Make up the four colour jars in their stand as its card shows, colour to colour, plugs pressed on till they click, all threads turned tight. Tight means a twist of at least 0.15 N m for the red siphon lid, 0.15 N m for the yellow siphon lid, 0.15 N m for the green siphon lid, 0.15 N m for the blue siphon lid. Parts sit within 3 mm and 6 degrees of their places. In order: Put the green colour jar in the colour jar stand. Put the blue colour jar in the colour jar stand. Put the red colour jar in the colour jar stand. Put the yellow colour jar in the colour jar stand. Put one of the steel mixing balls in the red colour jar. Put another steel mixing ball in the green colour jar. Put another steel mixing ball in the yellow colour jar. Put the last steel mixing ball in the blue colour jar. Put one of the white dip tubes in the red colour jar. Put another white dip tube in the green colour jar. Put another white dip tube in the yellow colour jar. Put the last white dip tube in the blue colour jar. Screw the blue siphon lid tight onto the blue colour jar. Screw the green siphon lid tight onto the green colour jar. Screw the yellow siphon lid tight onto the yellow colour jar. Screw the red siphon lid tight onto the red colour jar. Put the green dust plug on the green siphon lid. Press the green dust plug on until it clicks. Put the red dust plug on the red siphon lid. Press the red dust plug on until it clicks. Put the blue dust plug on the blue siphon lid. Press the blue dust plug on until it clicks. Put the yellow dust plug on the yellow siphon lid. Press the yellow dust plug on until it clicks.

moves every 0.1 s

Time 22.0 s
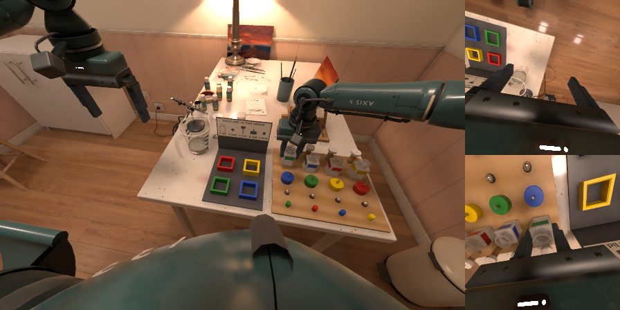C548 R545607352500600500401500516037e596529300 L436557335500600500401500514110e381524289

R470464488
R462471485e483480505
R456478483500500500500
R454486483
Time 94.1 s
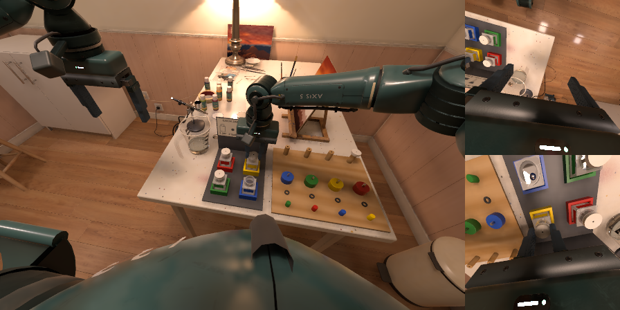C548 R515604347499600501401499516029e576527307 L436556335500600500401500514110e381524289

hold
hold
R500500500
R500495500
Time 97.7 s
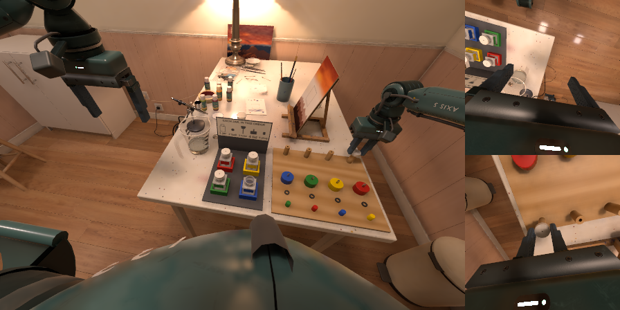C548 R605609359500600501401500515029e614534286 L436556335500600500401500514110e381524289

hold
R500498500
R500491500
R500481500
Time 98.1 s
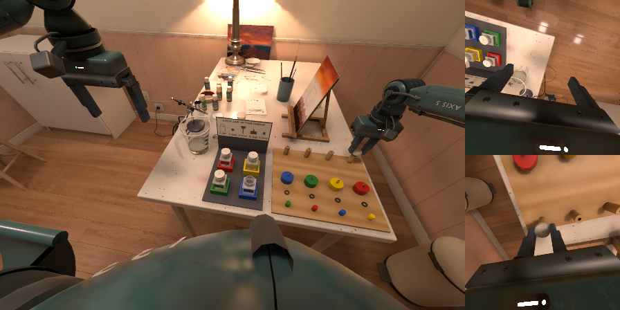C548 R605607359500600501401500516029e614533286 L436556335500600500401500514110e381524289

R500472500
R497469499e501484497
R486474495e501483497
R472481490
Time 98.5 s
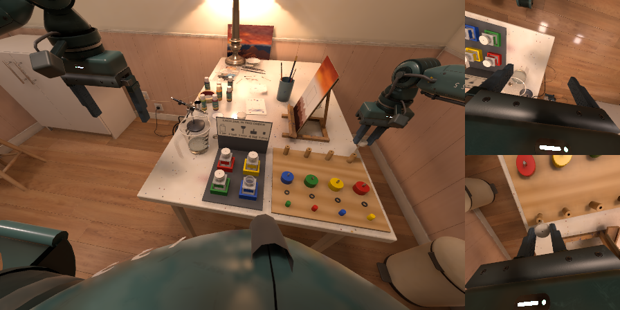C548 R601595357500600501401500515029e615527284 L436556335500600500401500514110e381524289

R460488486
R454491485
R451494484
R450494483
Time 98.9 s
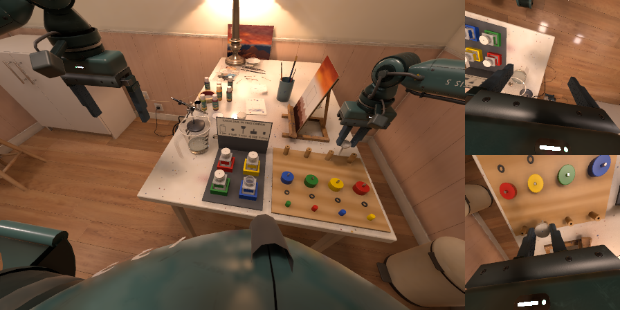C548 R585592351500600501401500516029e615523283 L436556335500600500401500514110e381524289

R450496483e492490506
R450496484
R450497484
R450497483
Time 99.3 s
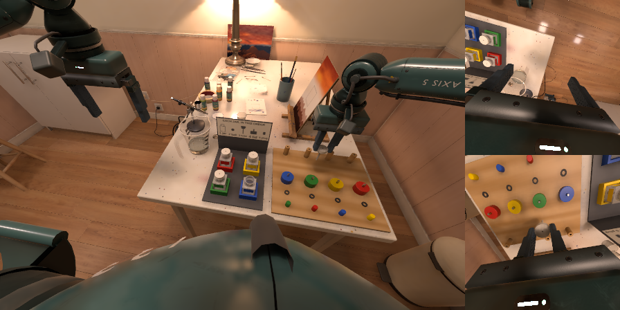C548 R564591344500600501401500516029e611519286 L436556335500600500401500514110e381524289

R450498483
R450498484
R450499484e476493517
R450499484e473491517
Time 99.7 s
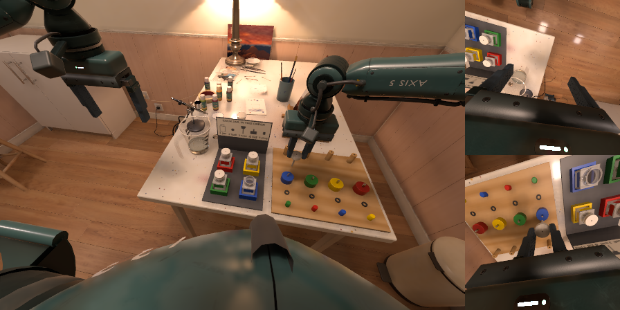C548 R540590335500600500401500516029e603517293 L436556335500600500401500514110e381524289

R450499484
R450500483
R451502484
R455503485
